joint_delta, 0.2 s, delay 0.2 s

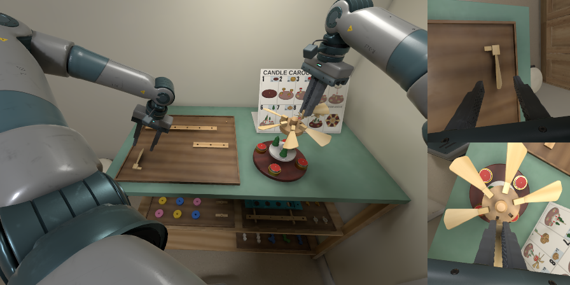R joints 101 -13 -80 40 -89 102 88, 700 139 246, 0 1 -100, 56 83 1, 11. L joints -16 109 -6 124 -93 89 79, 322 596 83, -32 35 -88, -59 66 47, 55. Torso joints 656. Base. Head 40 43. Camera 119 58 567, 56 47 -68, 64 -77 0

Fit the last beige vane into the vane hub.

R497496497493500502521489 L500500500500501500500500 B500500500
